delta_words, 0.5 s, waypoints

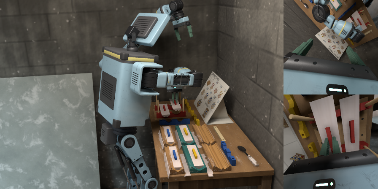R 208 771 2097, 1 99 -15, -100 0 -3, 12. L 270 288 1998, 24 96 -15, -55 26 79, 110. Base. Camera 877, -2 32 95, 100 5 0

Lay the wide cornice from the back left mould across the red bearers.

R left 1 down 42 tipaway 0 open 12 L right 1 down 1 away 1 B499500500
